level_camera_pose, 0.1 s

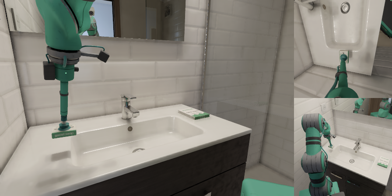R -245 188 429, -24 95 22, 53 32 -79, 0. Camera 262, 0 22 98, 100 1 0
R439547357476595522553532421000

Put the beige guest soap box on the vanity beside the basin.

R429552355477595520553529421000
